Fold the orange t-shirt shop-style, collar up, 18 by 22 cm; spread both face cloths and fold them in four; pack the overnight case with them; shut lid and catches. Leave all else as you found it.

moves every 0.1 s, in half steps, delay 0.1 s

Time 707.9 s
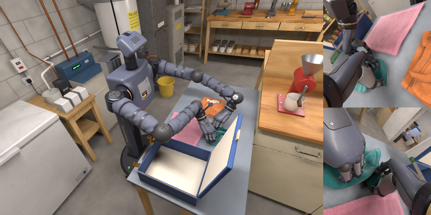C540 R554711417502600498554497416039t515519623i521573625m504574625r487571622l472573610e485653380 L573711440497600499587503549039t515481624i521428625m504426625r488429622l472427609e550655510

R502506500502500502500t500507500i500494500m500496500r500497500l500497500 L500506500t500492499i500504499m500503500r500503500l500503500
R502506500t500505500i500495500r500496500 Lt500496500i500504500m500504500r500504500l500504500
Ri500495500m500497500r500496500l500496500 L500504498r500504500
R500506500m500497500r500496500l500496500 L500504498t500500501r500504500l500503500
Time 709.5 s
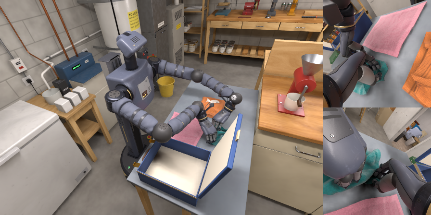C540 R555711415502600498553497415011t516537622i521562625m504564625r487562622l473564609e485652379 L571712439498600499587502549012t516464622i521438625m504436624r488438622l472436610e550655511

R502506500i500496499l500497500 L500504500t500497500m500501500r500502500
R502506498t500503499m500498500r500498500 L500504498t500496499i500503499m500501500
Rt500503499i500497499m500498500r500498500l500497500 L500504498498500500500t500496499m500502500r500502500l500501500
Rm500498500r500498500 Ll500501500
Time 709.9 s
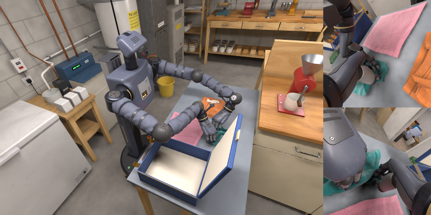C540 R555711414502600498553497415006t516540622i521559624m504561624r487559622l473561609e485652379 L571712439498600499587502549009t516463622i521440624m504437624r488440622l472438610e550656511

R500506500498500500500i500498500 L500504500
R502506498 L498504498i500502500r500501500l500501500
Rt500502500m500499500r500499500 Lt500497499m500501500r500501500
Rt500503500i500498500m500499500l500499500 L500504498500500502500r500501500l500501500
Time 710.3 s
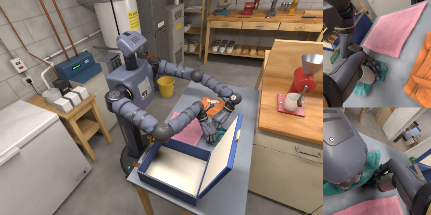C540 R555711414502600497553496415004t516540622i521558624m504560624r487558622l472559609e485652379 L570712439498600498587503549007t516462622i521442624m504439624r488441622l472439610e550656511

R502506498m500499500r500499500 L500504498t500496499i500501500m500501500r500501500
Rt500504499i500498500m500498500r500499500 Ll500501500
Ri500498500r500498500l500499500 Li500501500r500501500
Rt500505499m500498500l500498500 Li500501500m500501500l500501500
R500506500i500498500 Lt500497499r500501500
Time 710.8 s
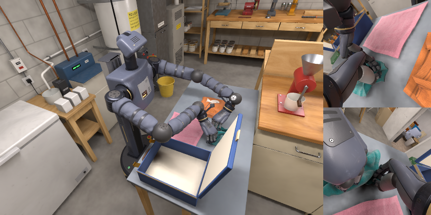C540 R555711414502600497553496415003t516540622i521556624m504559624r487556622l472558609e485652379 L570712439497600498587504549004t516461622i521443624m504440624r488442622l472441609e550656511

Ri500497499r500499500 Li500501500
Rt500506498m500497500r500498500l500499500 Lt500497499
Rl500499500 Li500501500r500501500l500501500
hold
Ri499496499 Lm500501500
Rl500499500 Lt500498500i500501500
Rt500507498
Lr500501500
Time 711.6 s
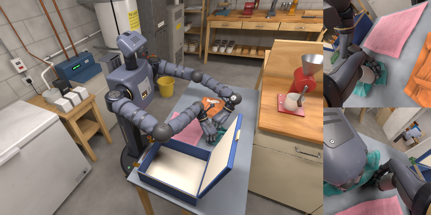C540 R555711414502600497553496415002t516540623i520556624m504558625r487553622l472555609e485652379 L570712439497600498587504549001t516459622i521444624m504441624r488444622l472442609e550656511

Ri500496499m500497499 Lt500497499i500502499m500501500l500501500
Rr500499500
Li500502500r500501500
Rl500499500 Lm500501500
R500506500 L502500500
R500504500 L502494500r500501500
R500502500 L502490500t500499500l500501500
R500498500 L500486500t499501501i499500500r500501500
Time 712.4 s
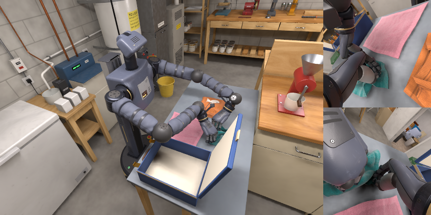C540 R555711414502600497553496415002t516540623i521556625m504557625r487552622l472554609e485651379 L570711439497600498587504549000t516457621i521445624m504442624r487445622l472443609e550656511

R498496500i500496499 L502486502t499502501i500499500l501500500
R496496498 L506486503500498500500t499505502i500497501m500498501r500497500l500497500
R496494496t500508497m500497499 L509488507500496500500t500510502i501493501m500495501r500492500l500493500
R496492496i500495498r500499500 L509488507500496502500t500510502i500493501r500491500l500494500
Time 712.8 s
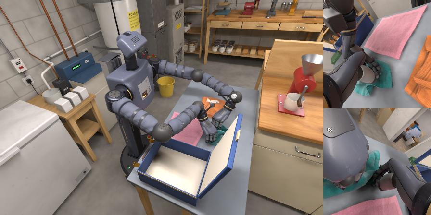C540 R555710414502600497553497416001t516540623i521556625m504557625r487552622l472554609e485651379 L571708439497600498587504549001t515459622i521444624m504442624r487445622l473443609e550655512

R496492498 L511488507498496502500t500509501i500493500m500495500r500492500l500493500
R494494499 L511488507i500496500m500497500l500494500
R494492497500496500500 L509488507500496500500t500505500i500496500m500496500r500496500l500494500
R493490495500492500500 L509486507500496500500
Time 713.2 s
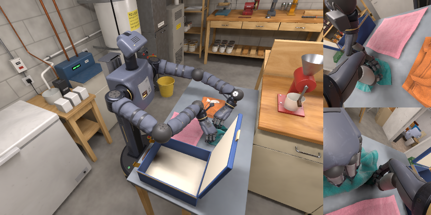C540 R554709413502600497553496415000t516541623i521555625m504556625r487551622l472554609e484650378 L573706441496600497585505552019t515470624i521436625m504436625r487435622l472435609e551654513

R491488495500490500500 L509486507498496502500t500504500i500497500m500496500r500497500l500496500
R491486495500488500500 L509488507
R491486495500488500500 L509490507500498500500t500504500i500497500m500497500r500497500l500497500
R491488495500488500500 L511488507500496500500
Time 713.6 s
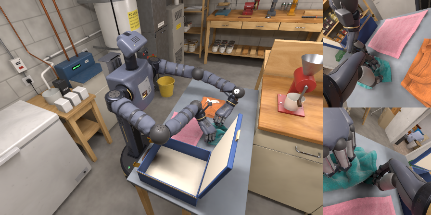C540 R552707412502600497559496419000t516541623i521555625m504556625r487551622l472554609e482649375 L575703442495600496584506554027t515474624i521432625m504432625r487432622l472429609e551653514

R491488495500488500500 L509488509t500504500i500496500m500497500r500496500l500497500
R492488497500488500500 L509488509500496502500
R494490497500492500500 L507490505
L504496502e500490502
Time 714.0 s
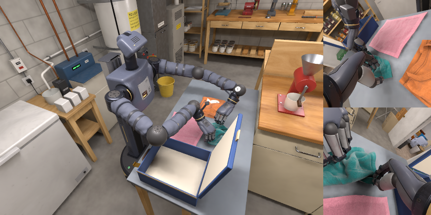C540 R550704411502600497567496426000t516541623i521555625m504556625r488551622l472554609e478647371 L577700444494600496582507556035t515478624i521428625m504429625r487428622l472426609e552651515

hold
hold
hold
L496506500500490500500m500499500l500499500
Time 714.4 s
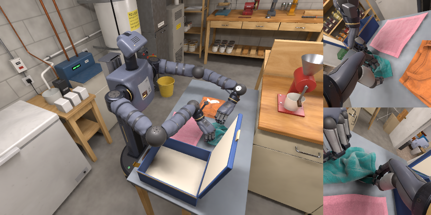C540 R550703411502600497567496426000t516541623i521555625m504556625r487551622l472554609e478647371 L577700444494600496582507557035t515479624i521428625m504428625r487427622l472426609e552650515

L492512501500480500500i500499500
R500500500 L492516501502476498500
L492516501502476498500t500501500m500499500r500499500l500499500
L492516499502476498500
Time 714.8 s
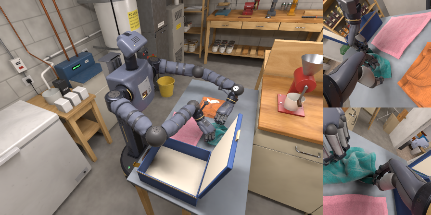C540 R550703411502600497567496426000t516541623i521555625m504556625r488551622l472554609e478647371 L576702444496600496575506566036t515479624i521427625m504427625r487427622l472425609e553652521

L492516499502476498500
L492516501500476498500
L492516501500476500500t500501500i500499500m500499500r500499500l501499500
L492516501502476500500
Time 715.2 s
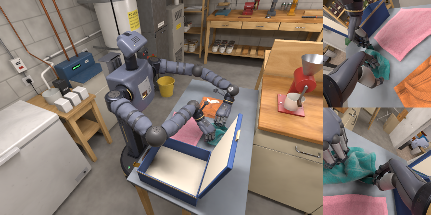C540 R550703411502600497567496426000t516541623i521555625m504556625r488551622l472554609e478647371 L575706444498600497562504578038t515479624i521427625m504427625r487426622l472425609e553654529

L492514499502478498500l500499500e501500524
L496514500500486498500e500498518
L498512500500494500500
L500512500
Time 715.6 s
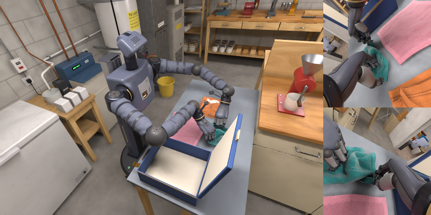C540 R550703411502600497567496426000t516541623i521555625m504556625r488551622l472554609e478647371 L573709444499600498550503587039t515480624i521426625m504426625r487425622l472424609e553655534

L500512500
L500512500
L500512500r500503500l500503500
Lt501495500i500502500m500501500r500505500l500505500
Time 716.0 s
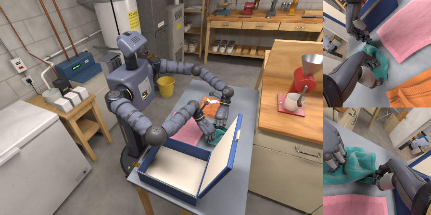C540 R550703411502600497567496426000t516541623i521555625m504556625r487551622l472554609e478647371 L573711444499600498549503587039t515480624i521426625m504426625r487426622l472423609e553656534

L498508500500500500500t501491499i500504500m500502500
L498508498t501488498i500505499
Lt501490498i500506499m500503500r500503500l500503500
L500506500t500493499i500505499m500503500r500503500
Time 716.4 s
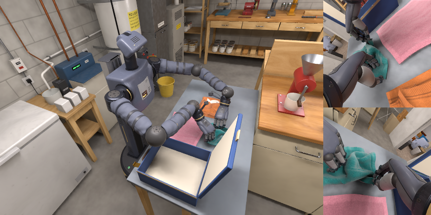C540 R550703411502600497567496426000t516541623i521555625m504556625r487551622l472554609e478647371 L573712444499600497549503587030t516473623i521429625m504428625r487430622l472428610e553656534

L500506500i500504500m500503500r500503500l500503500
L500506500500500500500t500497500i500504500m500503500r500503500l500503500
L500506500t500497500i500504500m500503500r500503500l501503500
Lt500497499i500504499m500503500r500503500l501503500
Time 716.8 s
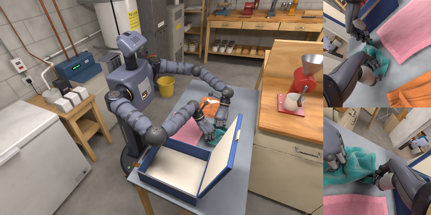C540 R550703411502600497567496426000t516541623i521555625m504556625r488551622l472554609e478647371 L573712443499600497549504587019t516467622i521433625m504431624r487433622l472431610e553656533

L500506500t500496499i500504499m500503500r500503500l500503500
Lr500503500
hold
L500504502t500498500i500502500m500501500r500502500l500501500
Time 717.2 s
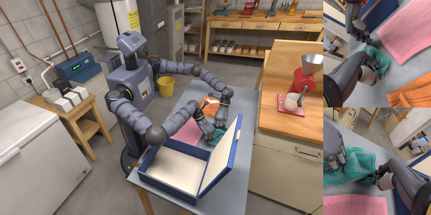C540 R550703411502600497567496426000t516541623i521555625m504556625r488551622l472554609e478647371 L573712443499600496549504587012t516463622i521437624m504435624r487437622l472435610e552657533

L500504500500500502500i500502500m500501500l500502500
Li500503500m500501500
L498506500t500498500m500501500r500502500
Lm500501501l500501500
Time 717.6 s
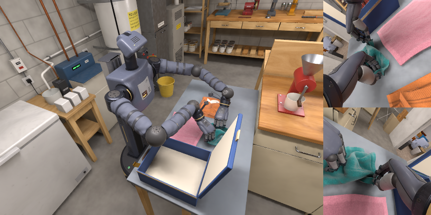C540 R550703411502600497567496426000t516541623i521555625m504556625r488551622l472554609e478647371 L572712442498600496549505587009t516462622i521439624m504436624r487439622l472437610e552657533

L498504500i500502500m500502501r500502500l501501500
Lt500498500i500502500l501502500
L500506500500502500500t500497499i500503500m500502500r500502500
L500506500t500496499r500502500l500502500
L498506500i500503500m500502500r500502500l500502500
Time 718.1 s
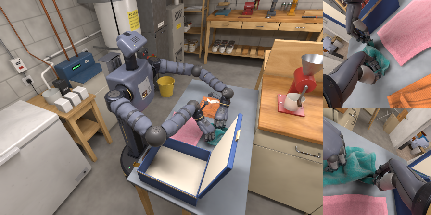C540 R550703411502600497567496426000t516541623i521555625m504556625r488551622l472554609e478647371 L572712442498600495549505587006t516461622i521441624m504439624r487441622l473439610e552657533

L498506498
Lt500496499
Lt501495499i500503499m500502500r500502500l500501500
L500506500500500500500l500501500
Lt501494499l500502500
hold
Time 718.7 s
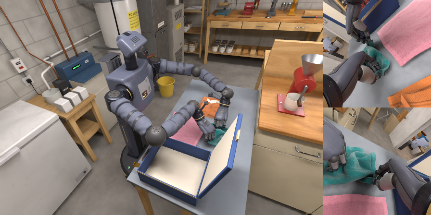C540 R550703411502600497567496426000t516541623i521555625m504556625r487551622l472554609e478647371 L572712441498600495549505587004t516461623i521442624m504441624r487444622l473442610e552657533

Li499503499m500502500r500501500
Lt500494498i499504499
Ll500501500
Lt501493498r500501500
L500506502m500502499
Lr500501500
Li500505499
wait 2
Lm500503500r500501500l500501500
hold
Lt501492497
Lm500503499r500501500
Li500505498
L500504502
L500500502
L500496502
